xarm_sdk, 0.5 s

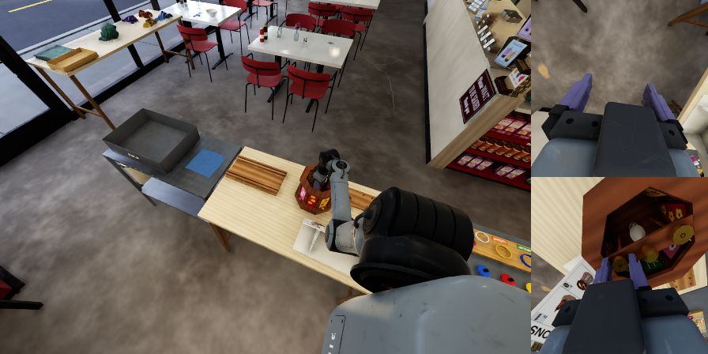R 167 -681 212, -1 0 -100, -38 -93 0, 33. L 277 169 336, 18 0 -98, 0 -100 0, 94. Base. Head -66 55. Camera 190 -66 1067, 24 -52 -82, -91 -41 0
right.set_servo_cartesian([167.0, -680.9, 212.1, 179.8, 0.4, -22.1])
right.set_gripper_position(300)
left.set_servo_cartesian([277.1, 168.7, 336.4, -179.9, -10.5, 0.1])
left.set_gripper_position(850)
base.move(0.0, 0.0, 0.0)
head.move(-65.9, 54.9)

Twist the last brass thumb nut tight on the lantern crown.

right.set_servo_cartesian([166.5, -681.9, 212.6, 180.0, 0.2, 39.3])
left.set_servo_cartesian([277.0, 168.6, 336.4, -179.9, -10.5, 0.1])
base.move(0.1, 0.0, 0.0)
